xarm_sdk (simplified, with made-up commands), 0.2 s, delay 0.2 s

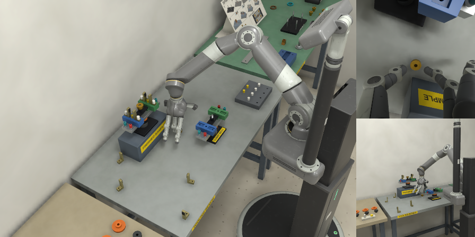R 609 221 56, 1 0 -100, -44 90 0, 42, tips 0 -34 175, 30 122 159, 0 32 178, -30 125 157. Base. Camera -455 1213 1494, 53 -49 -69, -72 -69 -6
arm.set_servo_cartesian([609.2, 220.8, 55.9, -179.9, 0.3, -153.9])
arm.set_gripper_position(237)
arm.move_thumb(0.0, -34.0, 175.4)
arm.move_index(30.3, 122.5, 159.0)
arm.move_middle(0.0, 31.7, 178.0)
arm.move_ring(-30.3, 124.8, 156.8)
base.move(0.0, 0.0, 0.0)

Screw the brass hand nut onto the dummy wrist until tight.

arm.set_servo_cartesian([609.0, 221.1, 30.6, -179.9, 0.3, -153.9])
arm.set_gripper_position(199)
arm.move_thumb(0.0, -30.5, 175.4)
arm.move_index(30.3, 125.2, 156.4)
arm.move_middle(0.0, 27.2, 178.0)
arm.move_ring(-30.3, 124.3, 157.1)
